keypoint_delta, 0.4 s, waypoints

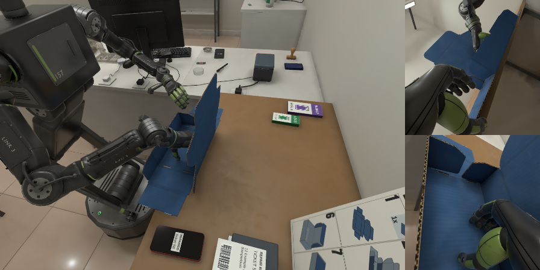R -97 591 483, -1 100 1, 77 0 64, 56, tips 15 11 125, 21 82 125, 4 83 125, -12 82 122, -28 85 109. L -125 584 759, 59 65 -48, -5 63 78, 56, tips 15 -11 124, 21 -82 125, 4 -83 125, -13 -83 121, -28 -85 109. Base. Camera 609, -4 72 69, 100 6 0

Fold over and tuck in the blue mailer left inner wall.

R500519502483495491493503500t502500500i499501501m500513504r500500500l500500500 L544507490498504504500498497t500503500i500498500m500498500r500498500l500498500 B500500500
